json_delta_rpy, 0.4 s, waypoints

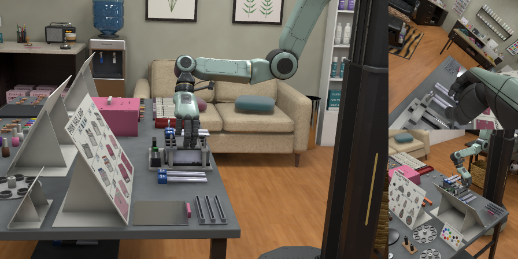R 546 127 113, 3 0 -100, 0 100 0, 27, tips 19 33 149, 31 79 150, 8 79 150, -13 48 80. Base. Camera 677 1608 577, -10 -96 -27, -100 9 4

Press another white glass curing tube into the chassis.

{"arm": {"position": {"x": 37.6, "y": 74.9, "z": -30.2}, "rotation": {"roll": 0.5, "pitch": -0.9, "yaw": 0.0}, "thumb": {"thumb_x": 0.0, "thumb_y": -0.1, "thumb_z": 0.0}, "index": {"index_x": -0.7, "index_y": 0.0, "index_z": 0.0}, "middle": {"middle_x": 0.0, "middle_y": -0.2, "middle_z": 0.0}, "ring": {"ring_x": 0.0, "ring_y": 0.0, "ring_z": 0.1}}}
